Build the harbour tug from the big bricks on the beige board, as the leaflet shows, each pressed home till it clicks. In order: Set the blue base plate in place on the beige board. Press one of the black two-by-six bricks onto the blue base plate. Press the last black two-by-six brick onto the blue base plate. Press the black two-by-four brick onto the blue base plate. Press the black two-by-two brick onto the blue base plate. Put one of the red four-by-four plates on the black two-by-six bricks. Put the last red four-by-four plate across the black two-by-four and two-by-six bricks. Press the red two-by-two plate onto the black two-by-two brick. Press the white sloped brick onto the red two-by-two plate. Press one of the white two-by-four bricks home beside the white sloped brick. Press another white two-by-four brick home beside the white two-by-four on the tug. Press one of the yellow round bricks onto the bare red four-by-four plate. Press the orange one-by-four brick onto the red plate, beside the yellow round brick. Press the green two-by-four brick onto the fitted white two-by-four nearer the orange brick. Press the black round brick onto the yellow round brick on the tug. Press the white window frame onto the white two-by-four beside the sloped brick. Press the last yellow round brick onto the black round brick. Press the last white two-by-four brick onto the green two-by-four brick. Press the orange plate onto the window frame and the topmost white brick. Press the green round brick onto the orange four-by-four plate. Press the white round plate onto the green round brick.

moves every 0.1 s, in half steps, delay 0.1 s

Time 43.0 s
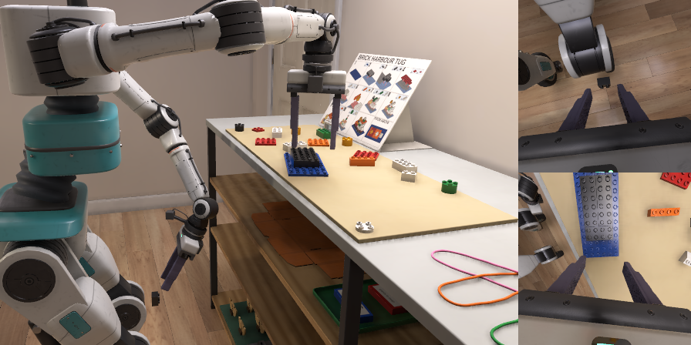C517 R534566517500600500598500481077e492499455 L431686565453588490480500598054e427568601

L476544494
L476542494500498500500
L482536497
L487526499501500498466
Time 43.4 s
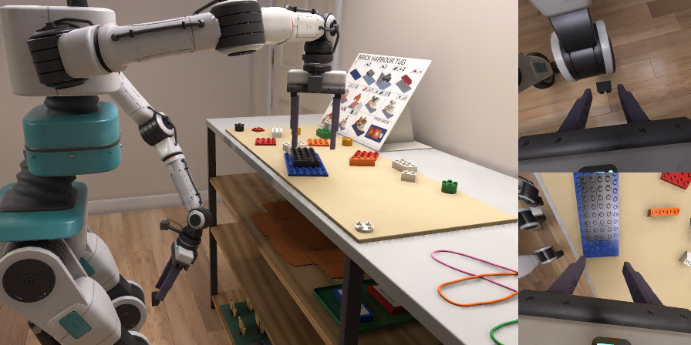C517 R534566517500600500598500481077e492499455 L427695564453587490479500598054e424573595

L494512498
hold
hold
hold
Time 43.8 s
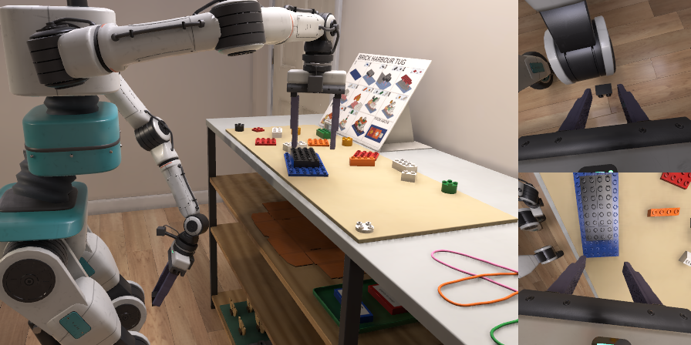C517 R534566517500600500598500481077e492499455 L425698564453588490479500598054e423575592

hold
L502496501
L510476502
L517450505501500498500
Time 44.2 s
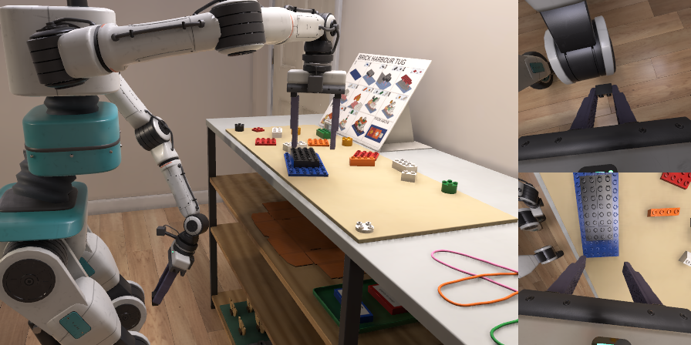C517 R534566517500600500598500481077e492499455 L425698564453588490479500598031e423575592

L523422508501500494500e529440580
L525400507501500492500e532424588
L526388505502500490500e525420583
L526384505504500486500e516418574
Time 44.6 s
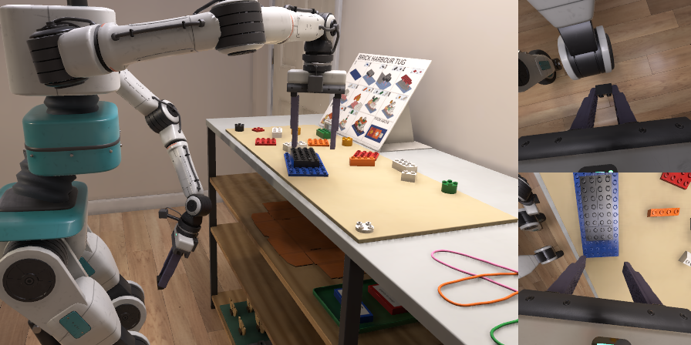C517 R534566517500600500598500481077e492499455 L430682565458590491479500598031e428563608

L528382506503500482500e509418565
L528384506504500480500e503418558
L530384506505500478500e497424551
L534384506506500476500e495430541
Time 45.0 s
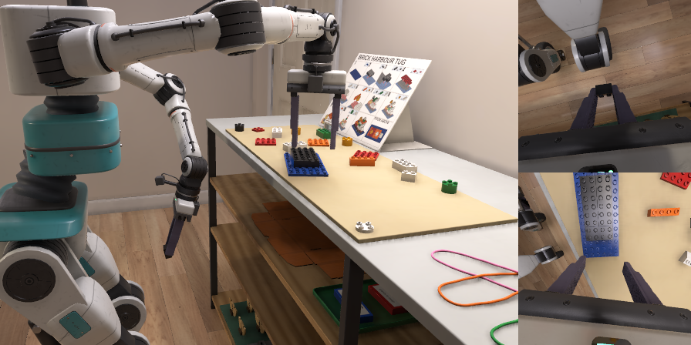C517 R534566517500600500598500481077e492499455 L436656567472596494479500598031e430544624

L538386503506500476500e496430533
L542386503506502476500
L548386501507502475500
L550386500507502473500
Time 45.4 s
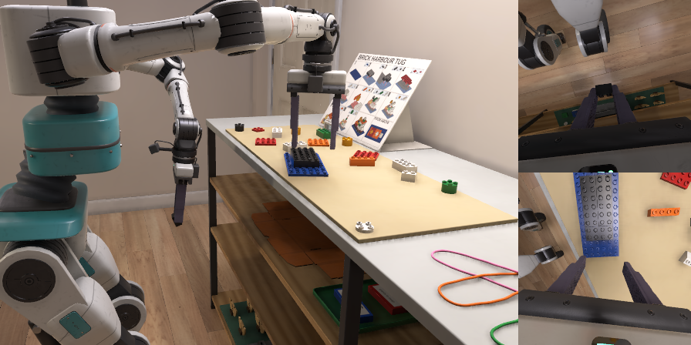C517 R534566517500600500598500481077e492499455 L445630568491600498479500598031e429528632

L553386499506502472500
L556388501506502470500
L562390503508502466500
L566390503509502465500e503438499
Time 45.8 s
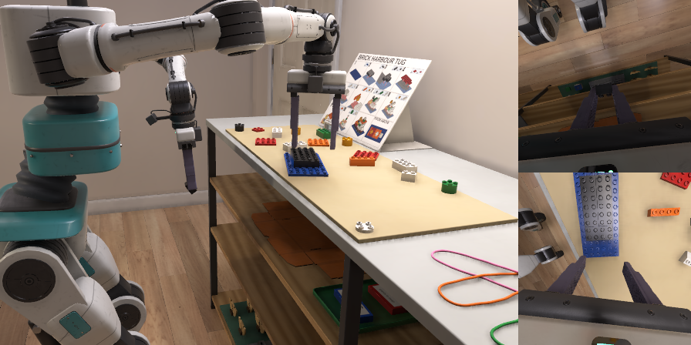C517 R534566517500600500598500481077e492499455 L456605568513599502480500598031e428515635

L570390504509504460500
L576390507508506457500
L582396512507506453500
L591404516509506449500
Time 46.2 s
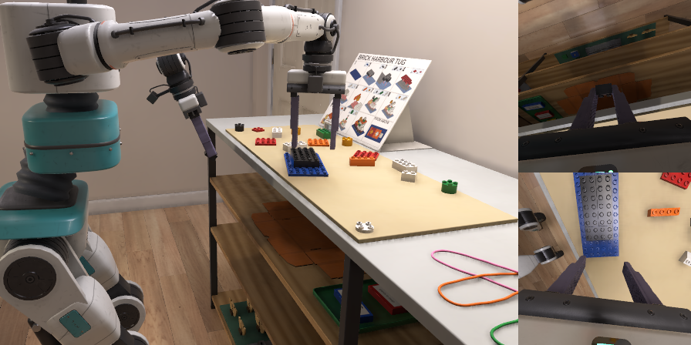C517 R534566517500600500598500481077e492498455 L471581569542591507483500599031e427503636

L605438519509504445500
L618476525509502445500
L614512528507500453500
L603534525506500461500
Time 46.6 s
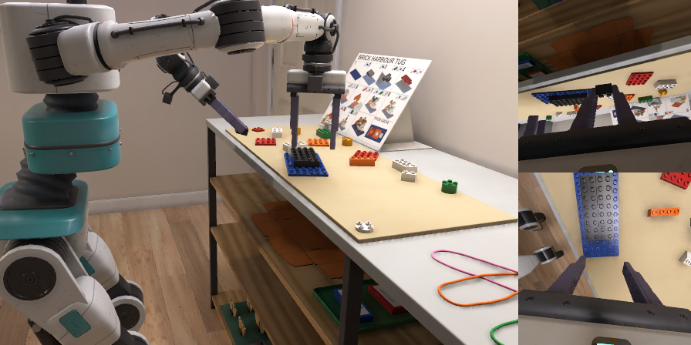C517 R534566517500600500598500481077e492498455 L494567573574567511486500599031e425503637

L574540519504500471500e514546493
L546536514503502484500
L523522508501500492500
L507510503
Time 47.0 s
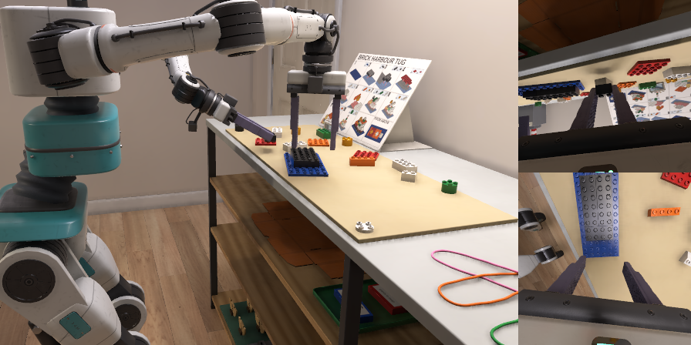C517 R534566517500600499598500481077e492499455 L511573577586549512486500599031e428513635

L500504500500500500500
hold
hold
L500512500
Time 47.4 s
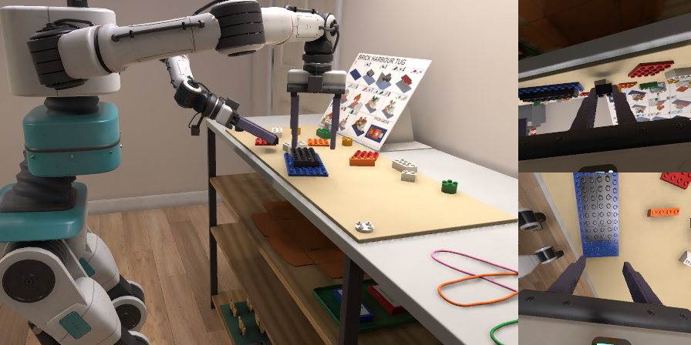C517 R534566517500600500598500481077e492499455 L512575578587548512486500599031e429514635

L500522500
L500524500
L500520500
L500514500
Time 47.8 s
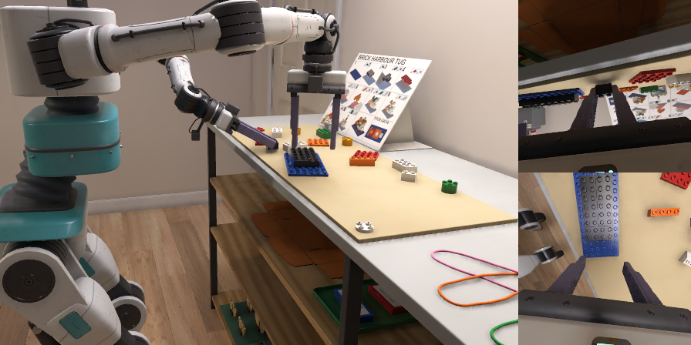C517 R534566517500600500598500481077e492499455 L512579578587548512486500599031e429516634

L500508500500500500515
hold
hold
hold
